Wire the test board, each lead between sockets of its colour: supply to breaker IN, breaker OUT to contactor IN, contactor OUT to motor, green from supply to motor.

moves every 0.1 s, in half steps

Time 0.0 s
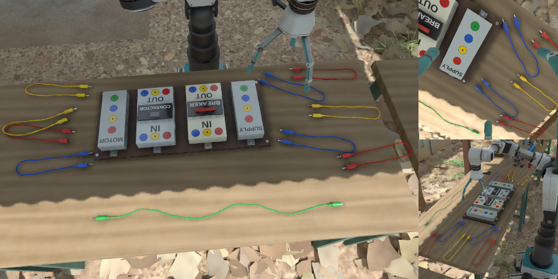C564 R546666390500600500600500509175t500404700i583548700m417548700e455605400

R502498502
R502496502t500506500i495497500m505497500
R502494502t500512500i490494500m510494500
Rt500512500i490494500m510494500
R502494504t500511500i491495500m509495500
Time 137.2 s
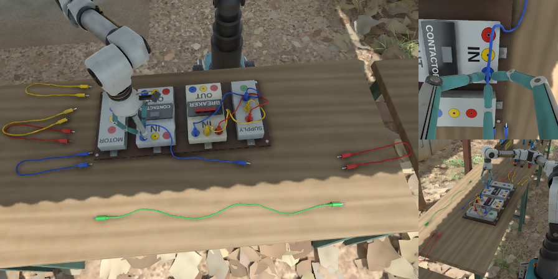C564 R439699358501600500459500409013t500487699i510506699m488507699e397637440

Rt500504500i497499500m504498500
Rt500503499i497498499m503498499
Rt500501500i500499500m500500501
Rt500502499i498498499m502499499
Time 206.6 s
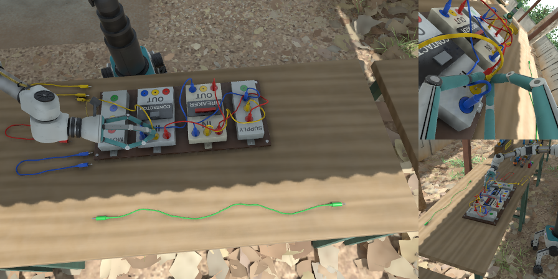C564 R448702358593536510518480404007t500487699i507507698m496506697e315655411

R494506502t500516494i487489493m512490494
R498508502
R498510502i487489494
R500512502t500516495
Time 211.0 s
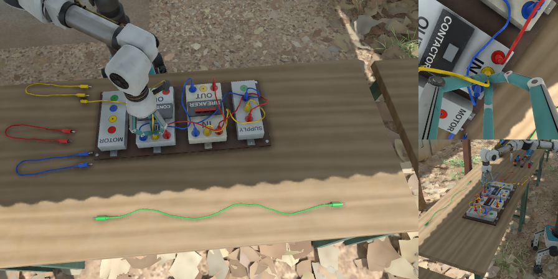C564 R448702358500600499511499401001t500492698i506504698m495503698e380619419

R500462502500500500500t500493501i505503501m494503501e500478504
R498430504t500489501i511506501m489506502
R485392513496504496500t500489501i512506501m488507502
R466370527496508494500i507504501m493504501
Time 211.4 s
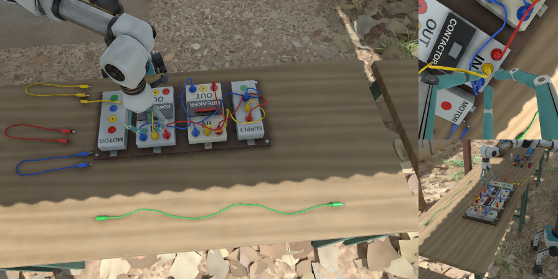C564 R448692358501600499511499401025t500481699i516509699m484509700e378614419

R433388541495512490500t500499500e377390487
R406418555497514488500
R379452571499518484500i499499500
R364476582499520482500
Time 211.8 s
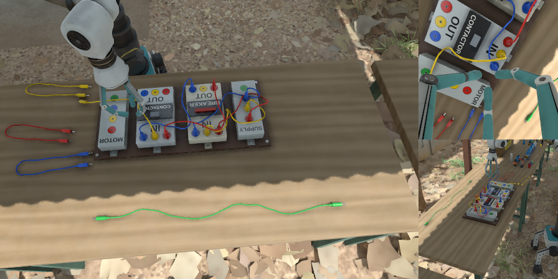C564 R434679365507600496502495400026t500481699i517510700m483510699e356597418

R352492591499522480500e282440514
R349500597498524478500e284454530
R347506599500524478500e284474542
R347508599502524478500e285494554
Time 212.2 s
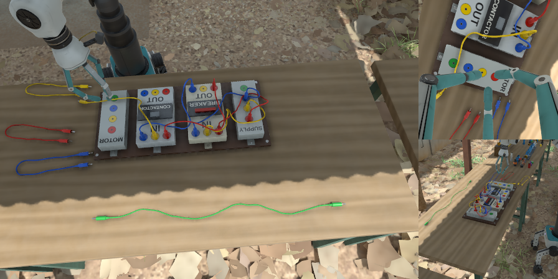C564 R412679379518598492489494401026t500481699i516509699m483510699e322588422

R349514597502524478500e286528558
R351522595502524478500e282566562
R362544590503522480500e294610557
R379572579503520480500e317640554
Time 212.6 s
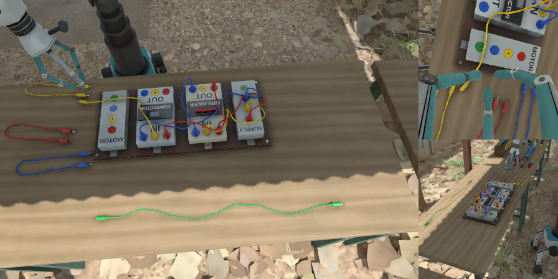C564 R390683393528595489476496403026t500481699i516509699m483510699e289594431

R410598561503516484500e361646540
R443610540503514488500e404628527
R470606524501510492500e445606512
R485594513e466584504
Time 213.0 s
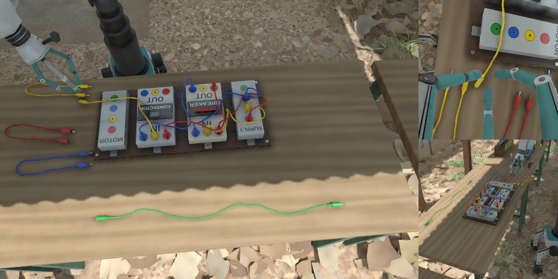C564 R381697398534593489470499405026t500481699i516509699m483510699e271614436

R493568509e482556501
R496540506
hold
hold
